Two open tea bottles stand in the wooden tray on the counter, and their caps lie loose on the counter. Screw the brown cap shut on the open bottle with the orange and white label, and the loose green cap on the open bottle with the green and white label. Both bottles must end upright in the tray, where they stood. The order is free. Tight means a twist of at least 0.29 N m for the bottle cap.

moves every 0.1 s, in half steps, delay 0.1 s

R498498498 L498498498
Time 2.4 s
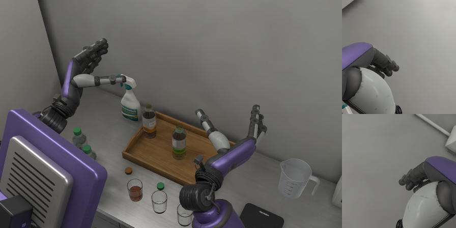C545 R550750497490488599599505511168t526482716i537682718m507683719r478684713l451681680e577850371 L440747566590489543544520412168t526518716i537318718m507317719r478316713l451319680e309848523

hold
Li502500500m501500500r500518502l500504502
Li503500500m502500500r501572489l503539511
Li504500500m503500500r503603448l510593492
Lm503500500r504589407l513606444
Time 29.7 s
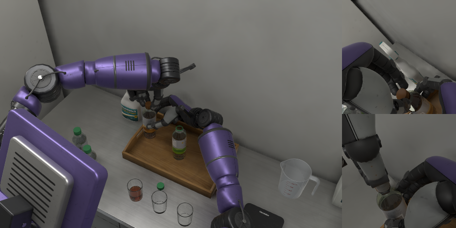C545 R475843578418557499499500600054t527541717i542621719m510622719r482575598l461573589e552823424 L474816577499600501568502426022t527441717i542393719m511393718r483426598l461427589e379735519

L498500498498560498500
L496500496498560498500
L494498498496558498500m500509497
L496498498496558496500
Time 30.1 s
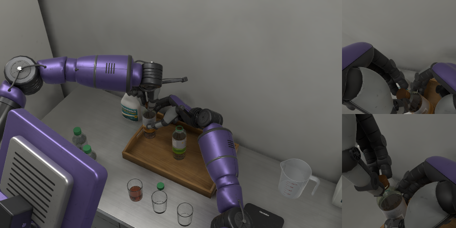C545 R475843578418557499499500600054t527541717i542621719m510622719r482575598l461573589e552823424 L474816577498600501528502404021t527441716i542393719m511394718r482425598l461426589e362732525

L498500498498558496500
L496500498498558496500
L496500498498558496500
L496502498498558496500
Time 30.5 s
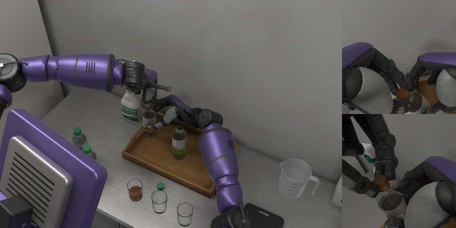C545 R475843578418557499499500600054t527541717i542621719m510622719r482575598l461573589e552823424 L473816577498600501484501401021t527441716i542393719m511394718r482425598l461426589e344735531

L496500500498558496500
L496500500496558496500
L496500500496558496500
L496502500496558494500
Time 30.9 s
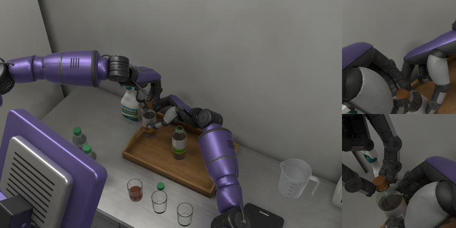C545 R475843578418557499499500600054t526541717i542621719m510622719r482575598l461573589e552823424 L473816577498600501442500418021t527441716i542393719m511394718r482425598l461426589e330742535

L496502500498558494500
L496502500498558496500
L498500500496558496500
L498500500496558496500
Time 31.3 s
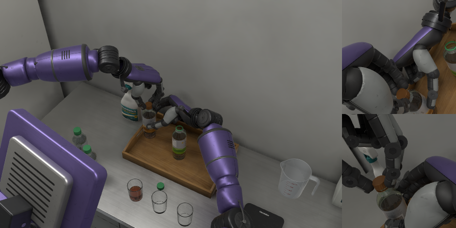C545 R475843578418557499499500600054t526541717i542621719m510622719r482575598l461573589e552823424 L473816577498600501412499452021t527441717i542393719m511394718r482425598l461426589e322752538

L498502500498556498500
L498502500498556498500
L500500500496558498500
L500500500496558500500
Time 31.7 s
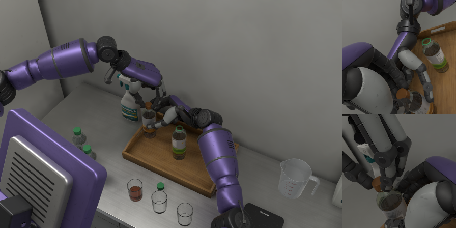C545 R475843578418557500499500600054t526541717i542621719m510622719r482575598l461573589e552824424 L473816578500600501400500495021t529441717i542393719m511395718r482425598l461426589e325763541

L500500498498556500500t497479493i498513496m500507497
L500500496498554502500
L500500494498550502500
L502498494500542502500t493479493m500505498
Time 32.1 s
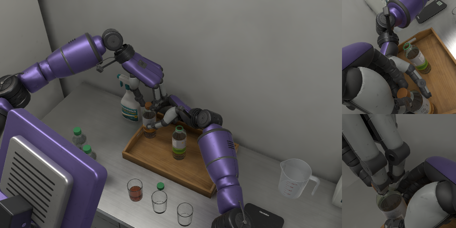C545 R475843578418557500500500600054t527541717i542621719m510621718r482575598l461573589e552824424 L473816579501600500407501537020t533441717i542392719m511396717r482425598l461426589e339769541

L500498494500530502500
hold
Lt491479493m500504498
hold
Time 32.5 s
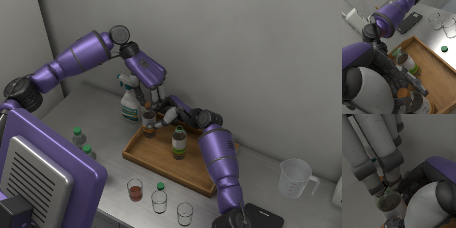C545 R475843578418557500500500600053t527541717i541620719m510620718r482575598l461573589e553824424 L473816578501600499418502556020t533441716i542392719m510397717r482425598l461426589e349770539

Lt490479493
L500498496500508502500
L498498496500518502500
Rt499524495 L498498494500524500500t489480493
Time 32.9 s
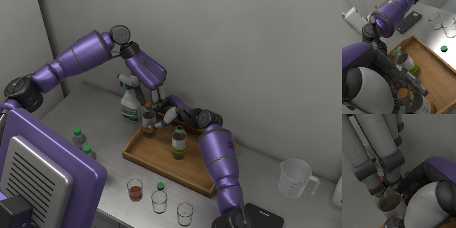C545 R475843578418557500500500600053t527541717i541620719m510620718r482575598l461573589e553824424 L473816578500600499418501557020t533441716i542392719m510397717r482425598l461426589e351770539

L500496494502522500500
L498496494502518502500
Lt488480493m501503499
hold
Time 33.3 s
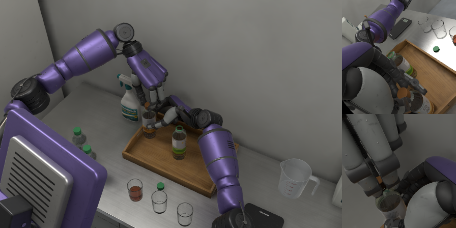C545 R475843578418557500500500600053t527541717i541620719m510620718r482575598l461573589e553824424 L473816578501600500427501568020t530440716i542391719m510397717r482425598l461426589e358769537

hold
Rt498520496i499492499m500494499 Lt493484495i498512497m500502499
Rt499508499i500497500m500498500 L498498494t497494499i499505499m500501500l501500500
Rt500499500i500501500m500501500l500500501 Lt501500500i500499500m500499500l500500501
